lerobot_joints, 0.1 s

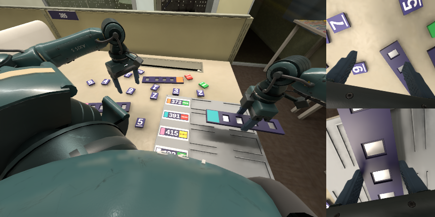R joints 93 12 -95 83 -87 86 -51, 477 -2 97, 0 0 -100, -86 -51 0, 63. L joints 116 102 -107 123 -89 100 -71, 291 443 133, 0 -1 -100, -100 4 0, 81. Torso joints 287. Base. Head 42 49. Camera 87 52 461, 48 44 -76, 67 -74 0
{"right_j1.pos": 92.8, "right_j2.pos": 12.4, "right_j3.pos": -95.0, "right_j4.pos": 82.6, "right_j5.pos": -86.6, "right_j6.pos": 86.2, "right_j7.pos": -50.7, "right_grip.pos": 57, "left_j1.pos": 116.4, "left_j2.pos": 102.4, "left_j3.pos": -106.5, "left_j4.pos": 123.3, "left_j5.pos": -89.0, "left_j6.pos": 100.5, "left_j7.pos": -70.5, "left_grip.pos": 74, "t1.pos": 286.6, "forward.pos": 0.0, "left.pos": 0.0, "turn_left.pos": 0.0, "pan.pos": 42.2, "tilt.pos": 49.5}

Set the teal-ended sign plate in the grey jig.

{"right_j1.pos": 90.4, "right_j2.pos": 4.2, "right_j3.pos": -95.7, "right_j4.pos": 73.3, "right_j5.pos": -88.1, "right_j6.pos": 84.5, "right_j7.pos": -52.7, "right_grip.pos": 48, "left_j1.pos": 116.5, "left_j2.pos": 108.8, "left_j3.pos": -106.7, "left_j4.pos": 123.9, "left_j5.pos": -91.7, "left_j6.pos": 101.4, "left_j7.pos": -67.1, "left_grip.pos": 74, "t1.pos": 286.9, "forward.pos": 0.0, "left.pos": 0.0, "turn_left.pos": 0.0, "pan.pos": 42.0, "tilt.pos": 49.4}
